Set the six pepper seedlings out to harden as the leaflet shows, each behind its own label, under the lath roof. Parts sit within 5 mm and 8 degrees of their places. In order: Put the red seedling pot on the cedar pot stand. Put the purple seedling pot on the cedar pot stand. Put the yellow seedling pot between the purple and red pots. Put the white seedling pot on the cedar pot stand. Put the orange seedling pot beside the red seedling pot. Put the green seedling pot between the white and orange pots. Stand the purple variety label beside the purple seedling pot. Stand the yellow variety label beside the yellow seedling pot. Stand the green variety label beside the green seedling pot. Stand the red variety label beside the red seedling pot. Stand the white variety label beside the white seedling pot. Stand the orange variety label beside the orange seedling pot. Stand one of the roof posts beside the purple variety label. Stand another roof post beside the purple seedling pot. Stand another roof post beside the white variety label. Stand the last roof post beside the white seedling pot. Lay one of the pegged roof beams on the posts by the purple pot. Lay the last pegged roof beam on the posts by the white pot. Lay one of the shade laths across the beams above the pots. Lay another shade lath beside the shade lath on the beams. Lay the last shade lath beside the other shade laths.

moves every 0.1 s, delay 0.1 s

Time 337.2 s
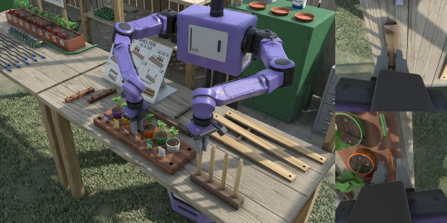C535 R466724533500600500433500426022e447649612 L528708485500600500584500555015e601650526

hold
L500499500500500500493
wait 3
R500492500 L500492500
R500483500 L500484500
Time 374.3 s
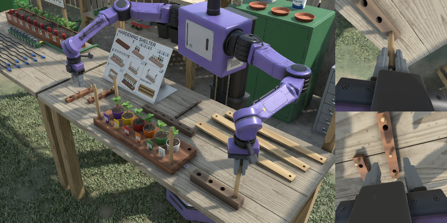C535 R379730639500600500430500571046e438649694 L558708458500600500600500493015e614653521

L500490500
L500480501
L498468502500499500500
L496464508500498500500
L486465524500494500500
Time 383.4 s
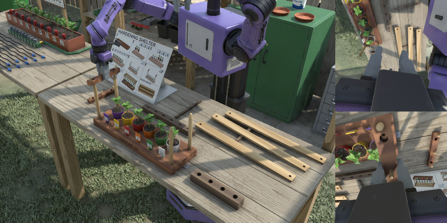C535 R426689587501600500426500567025e445625668 L512610580500600500590500543036e577594544

R501502500
R501504500
R501506500
R501507500
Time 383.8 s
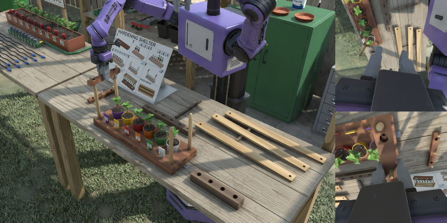C535 R426690587501600500426500567025e445625668 L512610580500600500590500543036e577594544

R500507500
R500506500
R500506500
R500506500
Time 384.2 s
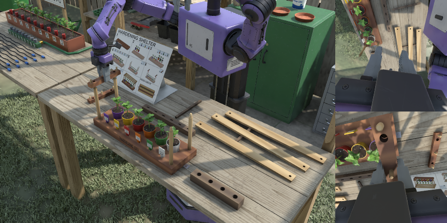C535 R426692587501600500426500567025e445626668 L512610580500600500590500543036e577594544

R500507500
R500507500
R500507500
hold
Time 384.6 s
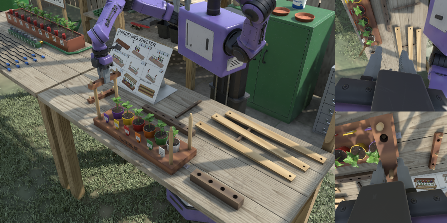C535 R426694587501600500426500567025e444627668 L512610580500600500590500543036e577594544

hold
hold
R500500500500500500521
hold
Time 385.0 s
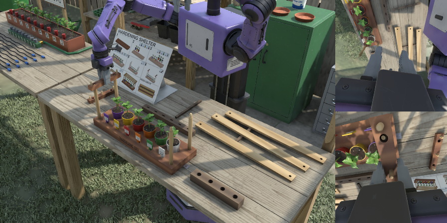C535 R426695587500600500426500567025e444627668 L512610580500600500590500543036e577594544

hold
hold
R501498500
R501490500
R500480500
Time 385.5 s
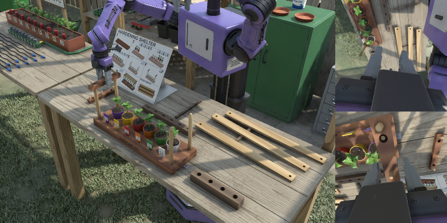C535 R426695587500600500426500567046e444627668 L512610580500600500590500543036e577594544

R500470501e504490502
R499466504e504489505
R494471521500501500500e500490520
R487482540e496493537
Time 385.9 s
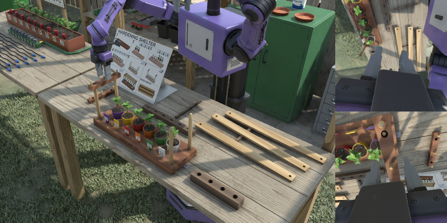C535 R426688587500600500426500567046e445624669 L512610580500600500590500543036e577594544

R481504557500502500500e492501553
R478523566500502500500e491511559
R478538567500503500500e492519559
R479545565e495524557
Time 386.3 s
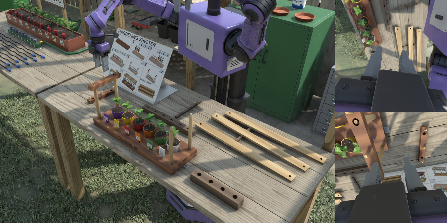C535 R421686602500600500427500568046e443624683 L512610580500600500590500543036e577594544

R480550561501503500500e497528551
R482555557501503500500
R484560551
R486563544500502500500
